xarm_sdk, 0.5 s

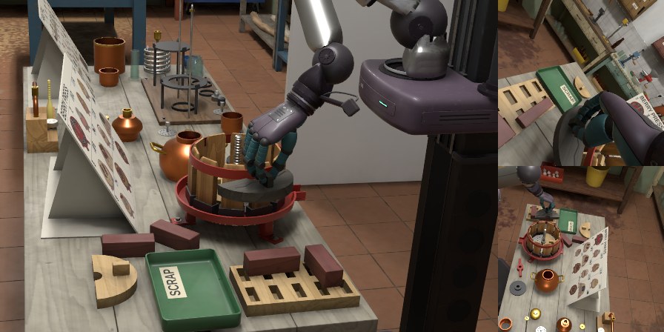R 418 186 185, 7 -12 -99, 94 33 3, 9, tips 16 36 124, 21 60 125, 4 60 126, -12 54 121, -28 56 109. Base. Camera 831 1543 799, -25 -89 -39, -97 24 6
arm.set_servo_cartesian([418.1, 186.2, 185.3, 178.3, 8.0, 109.0])
arm.set_gripper_position(79)
arm.move_thumb(15.6, 36.0, 123.8)
arm.move_index(21.2, 60.1, 125.4)
arm.move_middle(4.0, 59.8, 125.9)
arm.move_ring(-12.5, 53.9, 121.3)
arm.move_little(-27.8, 55.9, 109.5)
base.move(0.0, 0.0, 0.0)

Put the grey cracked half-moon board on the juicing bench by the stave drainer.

arm.set_servo_cartesian([417.7, 192.4, 62.2, 177.2, 9.0, 92.3])
arm.set_gripper_position(0)
arm.move_thumb(16.4, 50.7, 118.4)
arm.move_index(21.0, 50.9, 122.5)
arm.move_middle(4.4, 53.4, 123.0)
arm.move_little(-27.8, 56.4, 109.4)
